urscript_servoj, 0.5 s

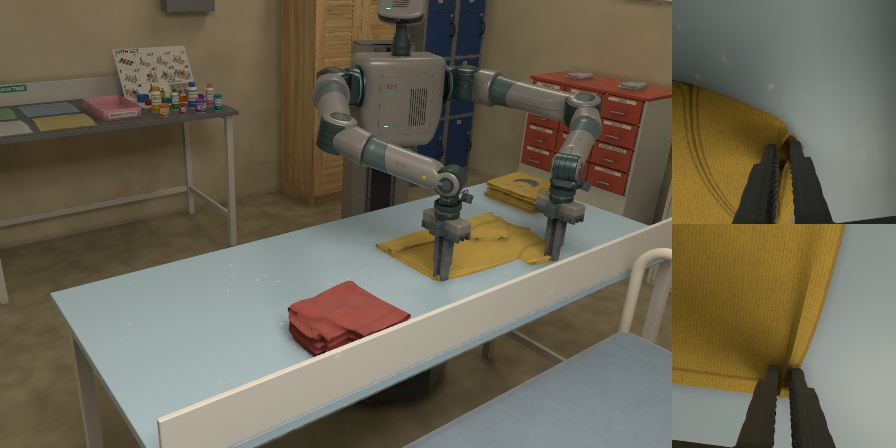R joints 85 18 -98 65 89 -79 -62, 737 -123 14, 0 0 -100, 94 34 0, 12. L joints 88 34 -103 80 -90 75 -24, 698 238 14, 1 0 -100, 94 34 1, 13. Torso joints 666. Base. Camera 2082 -823 779, -88 27 -39, 28 96 3
servoj([1.4795, 0.3217, -1.7094, 1.1411, 1.5577, -1.3785, -1.0884]) # right
rq_move(230) # right
servoj([1.5322, 0.5880, -1.8002, 1.3968, -1.5697, 1.3129, -0.4147]) # left
rq_move(229) # left
set_torso([0.666])
set_base([0.000, 0.000, 0.0000])

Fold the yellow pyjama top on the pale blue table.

servoj([1.4744, 0.3326, -1.7122, 1.1654, 1.5502, -1.3717, -1.0740]) # right
rq_move(252) # right
servoj([1.5276, 0.5948, -1.8016, 1.4141, -1.5730, 1.3075, -0.4042]) # left
rq_move(251) # left
